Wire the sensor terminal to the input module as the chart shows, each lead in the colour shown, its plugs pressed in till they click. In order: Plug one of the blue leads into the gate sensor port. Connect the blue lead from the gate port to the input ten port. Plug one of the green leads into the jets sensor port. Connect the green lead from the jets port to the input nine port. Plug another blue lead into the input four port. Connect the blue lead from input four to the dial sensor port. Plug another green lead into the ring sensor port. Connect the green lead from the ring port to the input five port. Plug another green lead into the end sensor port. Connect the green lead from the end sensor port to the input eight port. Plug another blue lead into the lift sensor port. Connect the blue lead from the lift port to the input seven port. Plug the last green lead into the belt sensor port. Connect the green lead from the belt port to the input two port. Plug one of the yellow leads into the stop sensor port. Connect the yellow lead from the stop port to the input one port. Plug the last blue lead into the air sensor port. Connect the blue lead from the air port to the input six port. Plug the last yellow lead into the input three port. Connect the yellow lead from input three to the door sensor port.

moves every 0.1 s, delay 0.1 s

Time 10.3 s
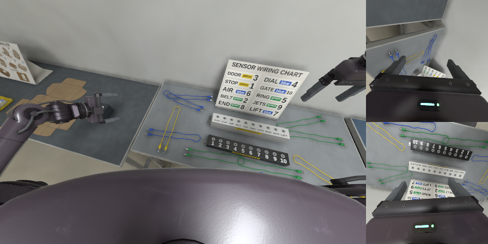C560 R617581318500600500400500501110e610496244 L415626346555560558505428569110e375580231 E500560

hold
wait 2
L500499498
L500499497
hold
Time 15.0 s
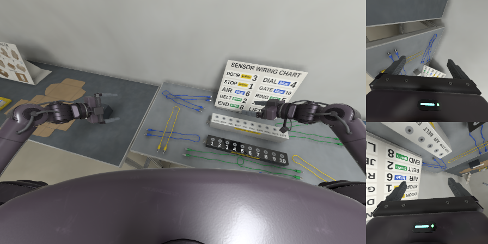C560 R585626345446560558421486441110e623580230 L416626346555560558505428569110e376580231 E500560

B519466482
B523458479
B526452476
B529448473
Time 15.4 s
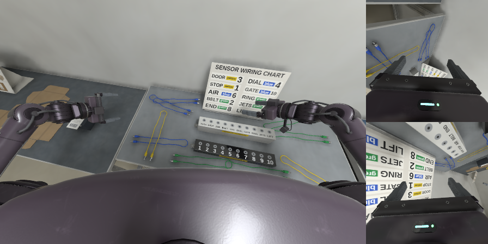C560 R585626345446560558421486441110e621580229 L417626346555560558506428569110e373580228 E500560

B530445471
B531443471
B531444471
B530446472
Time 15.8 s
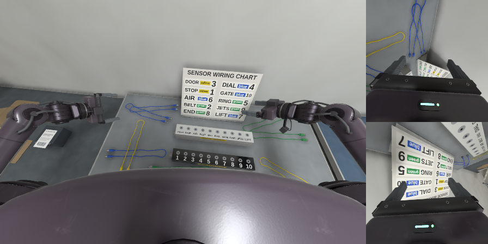C560 R585626345446560558421486441110e620580229 L416626346555560558505428569110e372580227 E500560

B527450474
B525455476
L498499497500500500500 B521461480
B517469484
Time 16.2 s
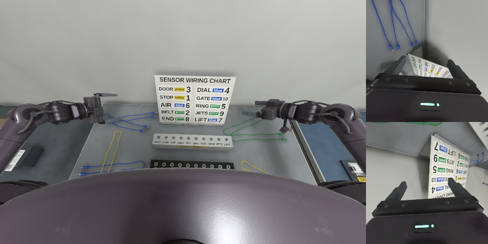C560 R584627344445560558421485441110e619580228 L415626346555560558506428569110e372580227 E500560

B512478489
B507488493
L496500497
hold
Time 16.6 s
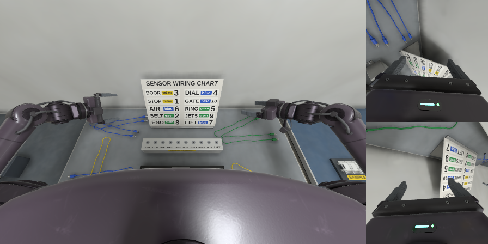C560 R584626344445560558421485441110e621580228 L415626345555560558506428569110e374580229 E500560

hold
hold
hold
hold
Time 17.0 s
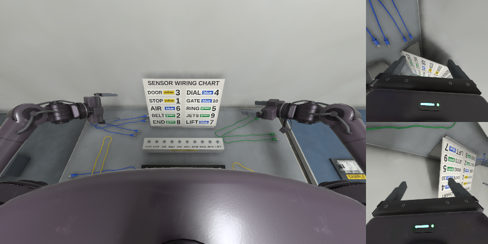C560 R585626345446560558421486441110e623580230 L416626346555560558506428569110e376580231 E500560

hold
hold
hold
hold
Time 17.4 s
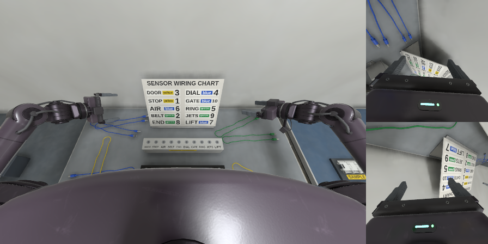C560 R585626345446560558421486441110e623580229 L416626346555560558506428569110e375580230 E500560

L502485492500500500460
L505470485500500500460
L510462475500500500460
L515464470499500499500
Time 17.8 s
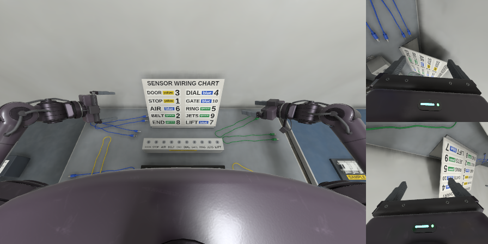C560 R585626345446560558421486441110e623580229 L417618341555560558506428569110e376580227 E500560

L520481474491500495460
L523501485483500492460
L520517498481500491460
L513526508483500492467e484471531
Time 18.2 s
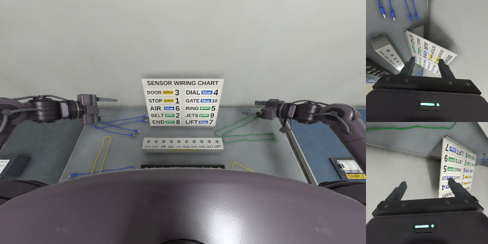C560 R585626345446560558421486441110e623580230 L427614334561565546499443582047e374577229 E500560

L509528509484500493500e485466533
L506525507487499495500e491476531
L503522507490498497500e499496526
L503520507491499497500e506516524
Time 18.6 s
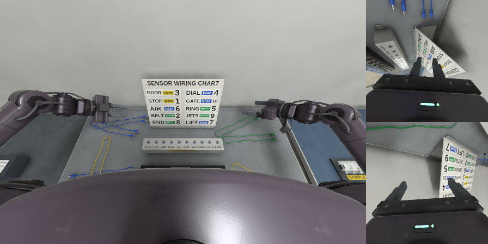C560 R585626345446560558421486441110e623580229 L430625337565568533494461592028e370567239 E500560

L504520508491499498500e513531525
L506528512489499497500e519538531
L509539517486499496500e524533544
L510546521485499497500e524519552
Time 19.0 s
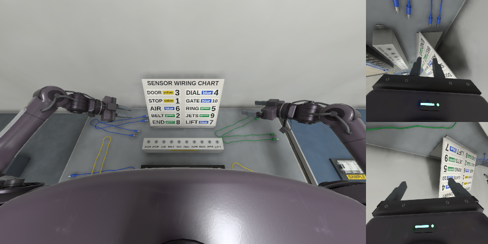C560 R585626345446560558421486441110e623580229 L432637343568569523491477597028e375578251 E500560

L508548523486499498500e525507555
L505544519488499499500e526502551
L503537514492499500500e526502542
L501526508495499501500
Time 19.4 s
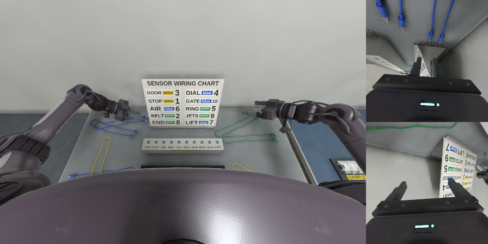C560 R585627344446560558421486441110e623580228 L435657351571570509490497599028e387584272 E500560

L500511502
hold
hold
L499499499
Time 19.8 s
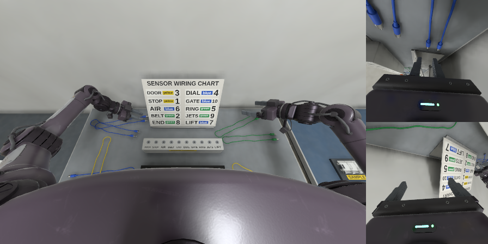C560 R585626344446560558421486441110e622580228 L435662353570571507489500599028e392585279 E500560

L499506500501500500496
L499518500
L500524499
L500521499
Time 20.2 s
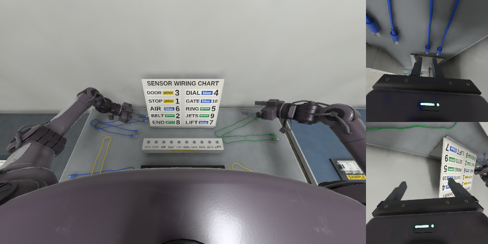C560 R585626345446560558421486441110e623580229 L435667353570571508489500599024e394586281 E500560

L500516498500500500500
L500511498
L500506499
L500503499
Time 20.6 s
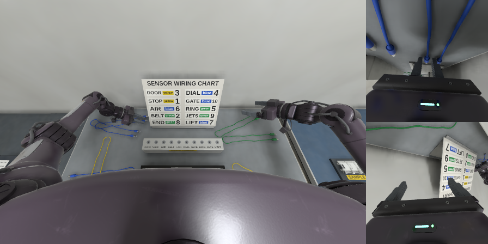C560 R585626344446560558421486441110e623580228 L435674353570571508490500599024e399587284 E500560

hold
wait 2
L500501498500500500476
hold
hold
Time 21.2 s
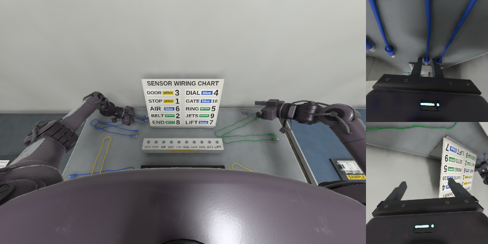C560 R585627345446560558421486441110e622580229 L435675354571570508490500599024e400587285 E500560

hold
hold
hold
hold
hold
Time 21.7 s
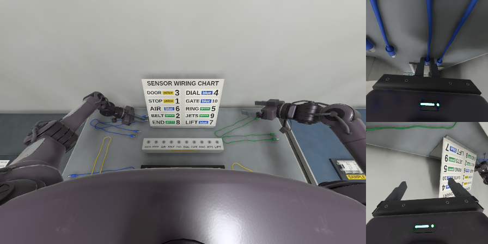C560 R585627345446560558421486441110e622580229 L435675354570571507490500599013e400587286 E500560

L499485497
L498470495502501501500
L497460490509506501500
L498458485515512502500
